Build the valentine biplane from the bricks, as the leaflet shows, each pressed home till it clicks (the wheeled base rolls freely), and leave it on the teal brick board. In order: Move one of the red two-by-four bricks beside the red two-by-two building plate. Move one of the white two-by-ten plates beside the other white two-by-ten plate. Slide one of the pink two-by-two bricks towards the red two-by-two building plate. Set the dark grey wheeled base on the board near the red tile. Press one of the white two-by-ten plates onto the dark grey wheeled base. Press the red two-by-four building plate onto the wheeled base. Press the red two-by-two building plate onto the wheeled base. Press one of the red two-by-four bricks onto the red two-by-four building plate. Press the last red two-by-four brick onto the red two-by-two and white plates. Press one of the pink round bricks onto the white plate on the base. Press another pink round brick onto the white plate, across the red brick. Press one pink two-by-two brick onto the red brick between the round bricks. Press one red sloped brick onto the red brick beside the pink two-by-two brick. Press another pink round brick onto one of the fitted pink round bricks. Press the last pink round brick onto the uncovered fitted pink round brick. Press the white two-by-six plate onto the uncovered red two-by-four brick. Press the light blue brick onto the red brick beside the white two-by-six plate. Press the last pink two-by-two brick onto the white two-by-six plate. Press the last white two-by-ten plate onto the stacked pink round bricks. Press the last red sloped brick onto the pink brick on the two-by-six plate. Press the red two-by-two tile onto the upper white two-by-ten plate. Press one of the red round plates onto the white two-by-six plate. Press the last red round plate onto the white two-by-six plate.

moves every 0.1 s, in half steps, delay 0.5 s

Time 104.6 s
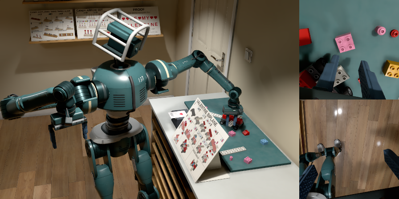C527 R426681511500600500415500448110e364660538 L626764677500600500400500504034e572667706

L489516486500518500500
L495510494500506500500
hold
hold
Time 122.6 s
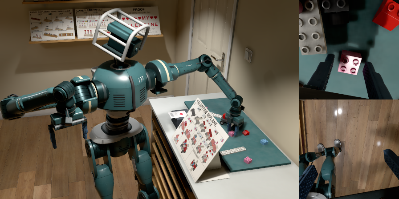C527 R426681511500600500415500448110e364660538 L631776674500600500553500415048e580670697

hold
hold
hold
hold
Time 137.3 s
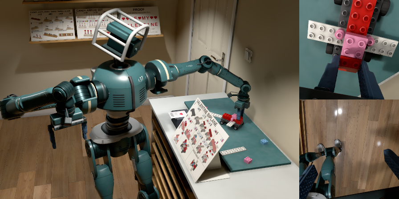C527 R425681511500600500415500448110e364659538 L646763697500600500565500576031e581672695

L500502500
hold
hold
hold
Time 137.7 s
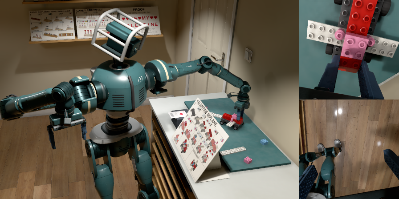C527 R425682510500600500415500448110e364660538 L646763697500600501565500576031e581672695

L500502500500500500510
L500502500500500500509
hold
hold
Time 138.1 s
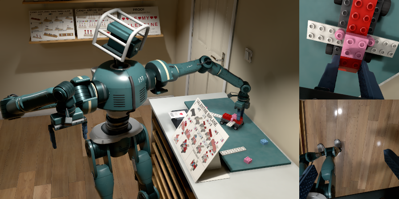C527 R425681511500600500415500448110e364660538 L646763697500600501565500576031e581672696

L500494500
L501476497
L498456501500500500493
L473452518500508500500
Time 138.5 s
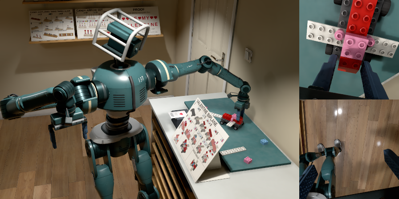C527 R426681511500600500415500448110e364660538 L646764697500600501565500576039e581672696

L443464534500518500500e446468562
L424488546500536500500e434472565
L417510549498554501500
L415524550498564501500
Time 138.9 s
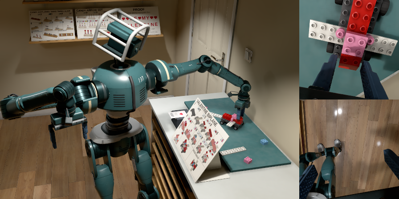C527 R426681511500600500415500448110e364660538 L646760697500600501565500576035e580671696

L415526550500568500500
L415526550500570500500
L415524550498572501500
L415524550498570501500
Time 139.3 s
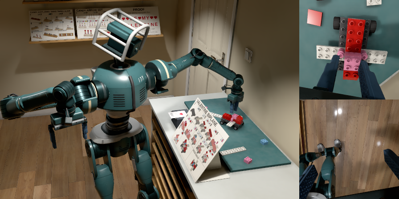C527 R426681511500600500415500448110e364659538 L634755704500600501579499562033e570665708

L417526549500570500500
L416526552500570500500
L418526551500568500500
L424524546500564500500
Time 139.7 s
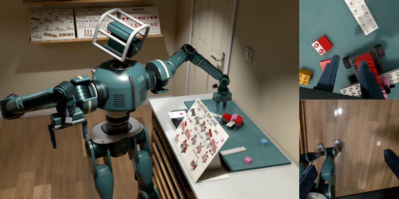C527 R426681511500600500415500448110e364659538 L616760715500600500599500516033e557661717

L436522538500554500500
L453522527500536500500
L471520518500520500500e492500502
L486512509e508496498
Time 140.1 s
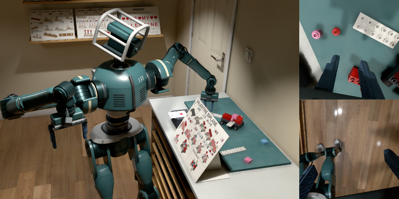C527 R426681511500600500415500448110e364659538 L598765726500600500594500465033e543661724

hold
hold
hold
L501512502
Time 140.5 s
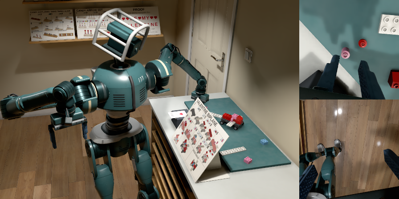C527 R426681511500600500415500448110e364659538 L586770733500600500577499436033e532663727

L504522503
L503526501
L502524499
L500518500
L500508500
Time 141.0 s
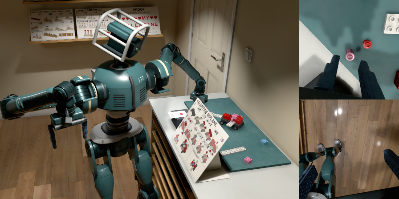C527 R426681511500600500415500448110e364659538 L585771733500600500576500435033e533663727

L498504501
hold
L500500500
L500498500500500500475
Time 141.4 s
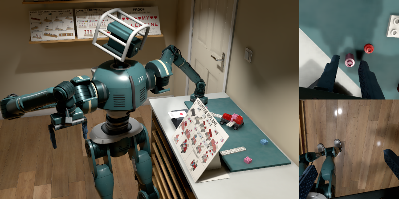C527 R426681511500600500415500448110e364659538 L585776734500600500576500435033e534666727

hold
L500500500
hold
hold
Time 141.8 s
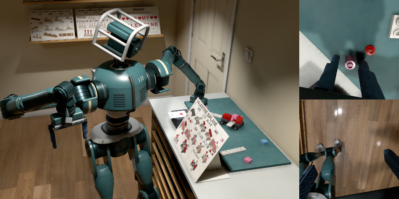C527 R426681511500600500415500448110e364659538 L585777734500600500576500435033e535667727

hold
hold
hold
L505482497
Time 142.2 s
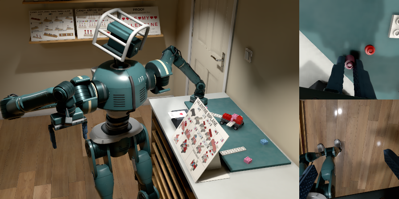C527 R426681511500600500415500448110e364659538 L585777734500600500576500435015e535667727

L514464491
L533456475
L554458456
L571464444
L576470441
L578470440
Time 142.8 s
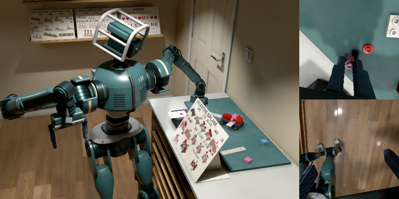C527 R426681511500600500415500448110e364659538 L586774733500600500576500435014e535666726

L576472441
L576472441
L578474440
L578474440
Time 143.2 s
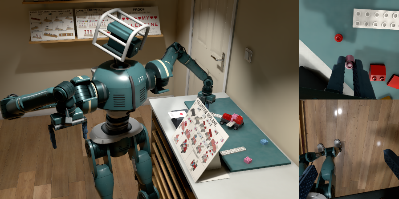C527 R426681511500600500415500448110e364659538 L598766724500600500576500435014e541661724

L576478441500502500500
L570486446
L559498456
L535514472
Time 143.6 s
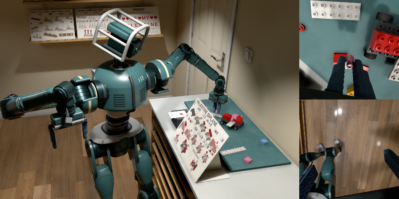C527 R426681511500600500415500448110e364659538 L614760711500600500576500435014e552661719

L514526489
L502520499
hold
L500500500
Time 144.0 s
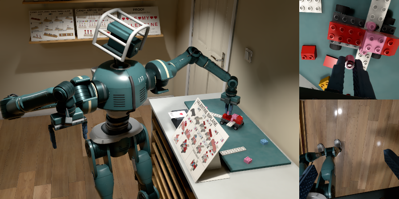C527 R426681511500600500415500448110e364659538 L629757699500600500575500434014e564664712

hold
hold
L505502502
L509502505
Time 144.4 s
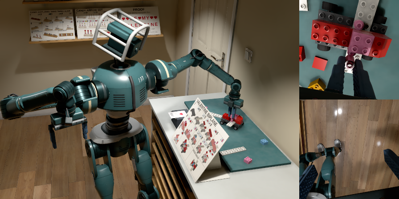C527 R426681511500600500415500448110e364659538 L633760697500600500575500434014e570666708

L509504505
L504504505
L503504501
L500504500
L500504500
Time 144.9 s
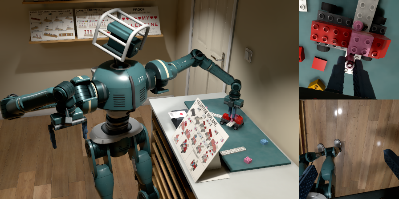C527 R426681511500600500415500448110e364659538 L633761697500600500575500434014e570666708

L500504500
hold
hold
hold
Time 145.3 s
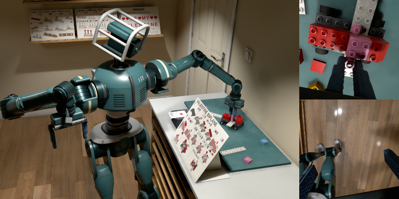C527 R426681511500600500415500448110e364659538 L634761698500600500575500434014e571667707

L500508500
L500512500
L498514501
hold
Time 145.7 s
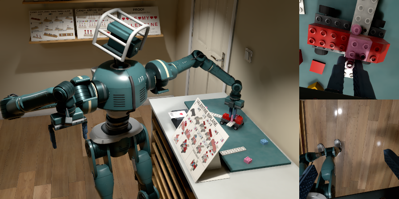C527 R426681511500600500415500448110e364659538 L634762698500600500575500434014e571667707

L498512501
L500508500
hold
hold
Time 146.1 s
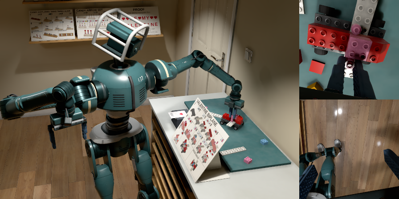C527 R425681511500600500415500448110e364659538 L634762698501600500576499434014e571667707

L498508501
hold
L498506501
L498500501
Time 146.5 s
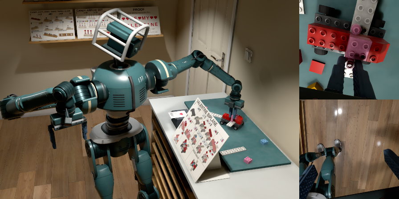C527 R425681511500600500415500448110e364660538 L634762698500600500575500434014e571667707

L500494500
L501492502
L501494502
hold
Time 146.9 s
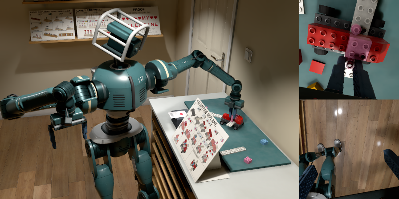C527 R425681511500600500415500448110e364659538 L634762698500600500575500434014e571667707

hold
L500500500
hold
hold
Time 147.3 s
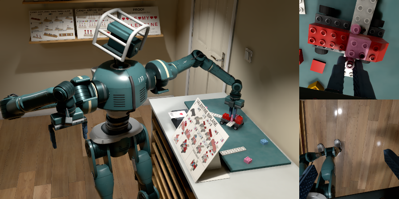C527 R426681511500600500415500448110e364659538 L634761698500600500575500434014e571667707

L500502500
L498504501
L498506501
hold
L499504498
L499504498
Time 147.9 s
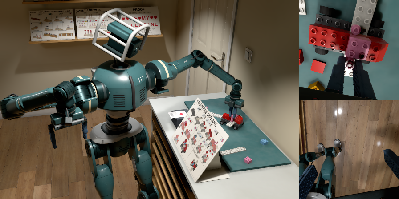C527 R426681511500600500415500448110e364659538 L634761698500600500575500434014e571667707

L500504500
hold
hold
hold
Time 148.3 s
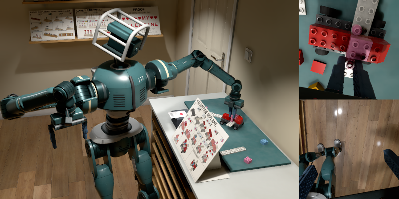C527 R426681511500600500415500448110e364659538 L634762698500600500575500434014e571667707

L500498500
L500492500
L501492502e494502505
Le495504504
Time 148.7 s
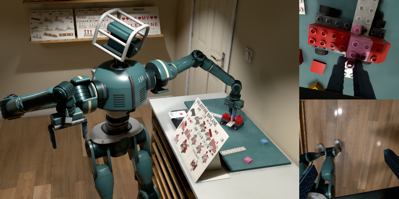C527 R425681511500600500415500448110e364659538 L634762698500600500575500434014e571667707

L502498499
hold
hold
hold
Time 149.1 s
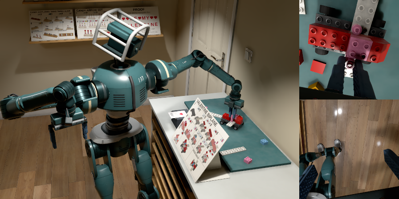C527 R426681511500600500415500448110e364660538 L634761698500600500575500434014e571667707

L498502501
L498506501
L500506500
L502504499
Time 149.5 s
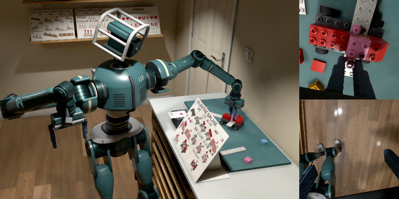C527 R426681511500600500415500448110e364659538 L634761698500600500575500434014e570667708

L502504499
L500504500
L500504500
hold
hold
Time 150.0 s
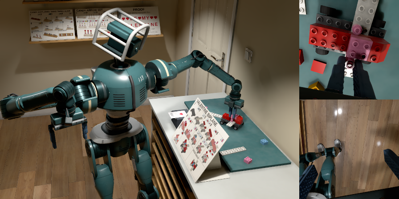C527 R426681511500600500415500448110e364659538 L634761698500600500575500434014e570668707

L500508500
L500512500
L500510500
hold
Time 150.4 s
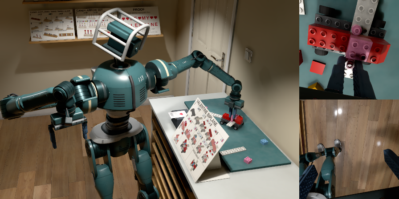C527 R426681511500600500415500448110e364659538 L634762698500600500575500434014e571668707

L500504500
L500502500
hold
hold
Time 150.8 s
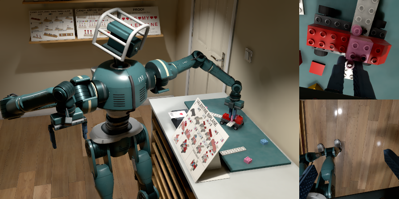C527 R425681511500600500415500448110e364659538 L634763698500600500575500434014e571668707

L498502501500500500510
L498502501500500500509
L500502500
hold
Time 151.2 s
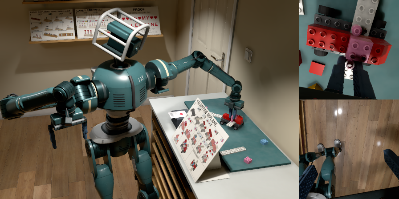C527 R426681511500600500415500448110e364659538 L634763698500600500575500434014e571668707

L500494500500500500509
L497474499
L493456503
L481454525500508500500
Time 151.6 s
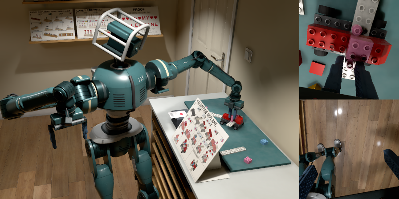C527 R426681511500600500415500448110e364659538 L634763698500600500575500434023e571668707

L467466551500518500500
L459490571500536500500
L458510578500554500500
L458522578500564500500
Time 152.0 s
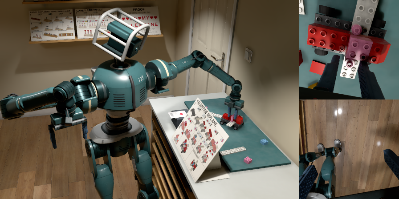C527 R426681511500600500415500448110e364659538 L634761698500600500575500434032e570667708

L459524580500568500500
L457526581500572500500e459526525
L458526578500572500500
L458526578502570499500
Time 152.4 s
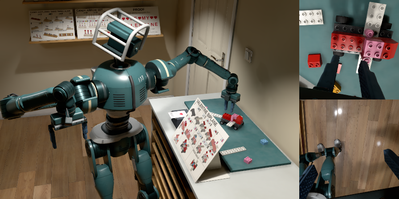C527 R426681511500600500415500448110e364659538 L628754707500600500566500424032e562664714

L459526580502572499500
L457526581500572500500
L460526577500570500500
L462526569500564500500
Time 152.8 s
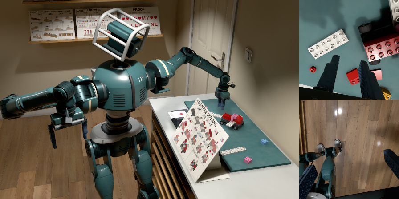C527 R426681511500600500415500448110e364659538 L619759724500600500522500402032e554667719

L468524558502556499500
L480520541502538499500
L486518527500520500500
L494512512
